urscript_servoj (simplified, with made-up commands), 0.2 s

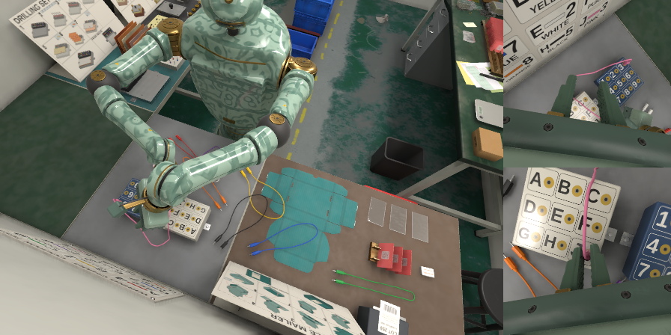R joints 103 19 -99 90 -126 77 -156, 586 -19 81, 33 18 -93, 50 -87 1, 11. L joints 113 5 -88 40 -95 80 -38, 708 -7 269, 32 -48 -82, -78 -62 6, 30. Torso joints 257. Base. Camera 762 284 875, -44 -11 -89, -35 93 6
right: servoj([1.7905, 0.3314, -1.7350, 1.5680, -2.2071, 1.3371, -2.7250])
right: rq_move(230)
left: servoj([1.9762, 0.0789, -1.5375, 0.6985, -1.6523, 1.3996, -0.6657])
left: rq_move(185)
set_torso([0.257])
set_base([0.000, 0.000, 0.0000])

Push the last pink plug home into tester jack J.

right: servoj([1.7961, 0.3323, -1.7367, 1.5727, -2.2103, 1.3421, -2.7234])
right: rq_move(255)
left: servoj([1.9757, 0.0804, -1.5377, 0.7025, -1.6530, 1.3980, -0.6627])
set_base([0.000, 0.000, 0.0004])
